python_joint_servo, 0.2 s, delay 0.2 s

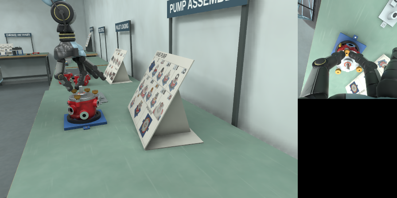R joints 22 13 5 136 -2 30 -34, 470 -124 143, 1 0 -100, 95 33 1, 8, tips 0 -18 176, 30 126 155, 0 14 179, -30 126 155. Torso joints 528. Base. Camera 378 -1063 338, 40 87 -28, 91 -42 -2
arm.servo_j([0.379, 0.228, 0.091, 2.380, -0.036, 0.527, -0.592])
arm.gripper.move(0.008)
arm.move_thumb(0.000, -0.018, 0.176)
arm.move_index(0.030, 0.126, 0.155)
arm.move_middle(0.000, 0.014, 0.179)
arm.move_ring(-0.030, 0.126, 0.155)
torso.move(0.528)
base.move(0.000, 0.000, 0.000)

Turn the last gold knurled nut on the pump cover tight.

arm.servo_j([0.230, 0.237, -0.073, 2.382, 0.038, 0.518, 0.110])
arm.move_thumb(0.000, -0.019, 0.177)
arm.move_index(0.030, 0.126, 0.156)
arm.move_middle(0.000, 0.011, 0.179)
arm.move_ring(-0.030, 0.125, 0.156)
